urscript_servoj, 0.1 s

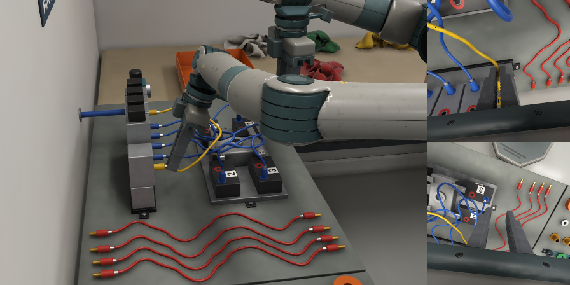R joints 103 17 -80 113 -73 98 -100, 460 -1 1095, 0 0 -100, -31 95 0, 29. L joints 94 10 -98 84 73 -81 85, 713 -14 945, 36 6 -93, -15 99 1, 6. Torso joints 683. Base. Camera 628 1043 1583, -1 -88 -48, -100 1 0
servoj([1.7908, 0.2978, -1.3877, 1.9660, -1.2792, 1.7120, -1.7456]) # right
rq_move(197) # right
servoj([1.6378, 0.1745, -1.7108, 1.4644, 1.2817, -1.4144, 1.4764]) # left
rq_move(243) # left
set_torso([0.683])
set_base([0.000, 0.000, 0.0000])

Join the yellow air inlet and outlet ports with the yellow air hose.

servoj([1.7891, 0.2981, -1.3886, 1.9613, -1.2803, 1.7125, -1.7506]) # right
servoj([1.6331, 0.1820, -1.7020, 1.4618, 1.2778, -1.4107, 1.4682]) # left
rq_move(254) # left
set_base([0.000, 0.000, -0.0003])
